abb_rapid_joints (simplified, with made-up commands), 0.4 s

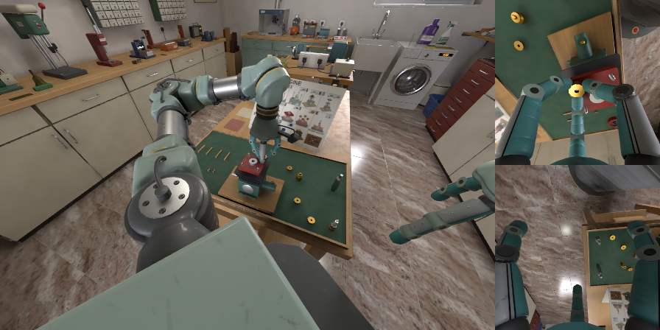R joints 111 14 -76 104 -111 128 140, 383 -3 292, 0 0 -100, 0 100 0, 142, tips 0 -82 147, 71 41 147, -71 41 147. L joints 92 82 -74 128 -126 131 -132, 327 396 172, 0 0 -100, -68 -74 0, 18, tips 0 16 146, 16 -8 146, -15 -9 146. Torso joints 282. Base. Head 59 45. Camera 68 72 540, 37 61 -70, 85 -52 0
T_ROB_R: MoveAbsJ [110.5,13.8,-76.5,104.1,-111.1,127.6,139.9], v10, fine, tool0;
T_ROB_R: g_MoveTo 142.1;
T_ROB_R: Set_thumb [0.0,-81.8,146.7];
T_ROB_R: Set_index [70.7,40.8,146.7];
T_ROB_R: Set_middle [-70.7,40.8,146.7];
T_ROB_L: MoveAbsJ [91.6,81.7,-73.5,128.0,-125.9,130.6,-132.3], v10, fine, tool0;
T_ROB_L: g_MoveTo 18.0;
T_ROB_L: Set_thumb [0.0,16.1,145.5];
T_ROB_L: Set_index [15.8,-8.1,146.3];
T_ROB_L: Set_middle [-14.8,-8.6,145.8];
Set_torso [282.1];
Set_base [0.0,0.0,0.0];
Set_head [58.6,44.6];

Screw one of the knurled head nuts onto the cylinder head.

T_ROB_L: MoveAbsJ [92.8,81.9,-75.0,127.9,-125.6,130.2,-156.0], v20, fine, tool0;
T_ROB_L: g_MoveTo 22.0;
T_ROB_L: Set_thumb [0.0,18.5,145.7];
T_ROB_L: Set_index [18.0,-9.4,146.6];
T_ROB_L: Set_middle [-17.3,-9.7,146.3];
